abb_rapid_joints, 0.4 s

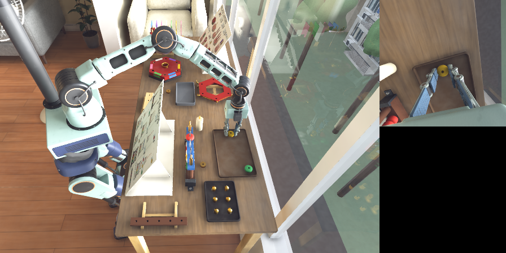R joints -5 69 -39 67 43 58 -105, 636 -160 31, -1 0 -100, 93 -37 0, 33. Torso joints 374. Base. Camera 140 -758 921, 27 60 -75, 92 -39 2
MoveAbsJ [-5.2,68.9,-38.7,66.6,42.8,58.5,-105.2], vmax, fine, tool0;
g_MoveTo 33.0;
Set_torso [374.0];
Set_base [0.0,0.0,0.0];

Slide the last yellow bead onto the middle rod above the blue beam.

MoveAbsJ [-5.5,67.3,-39.0,67.3,42.1,59.3,-105.1], vmax, fine, tool0;
g_MoveTo 19.1;
Set_base [-0.1,0.0,0.0];
